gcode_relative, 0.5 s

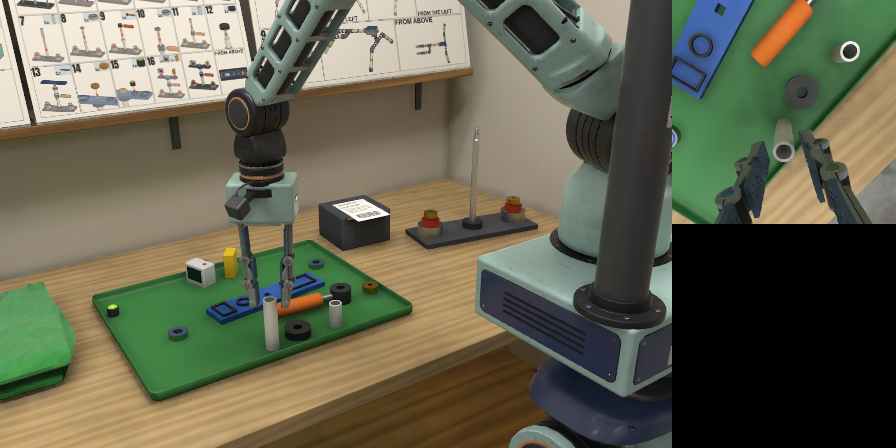R 384 313 102, 1 0 -100, -59 -81 0, 35. Base. Camera -451 705 568, 79 -49 -36, -53 -85 -2

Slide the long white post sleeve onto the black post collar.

G91 G1 X-0.4 Y0.2 Z-0.4 A0.0 B0.0 C0.0 S16.1
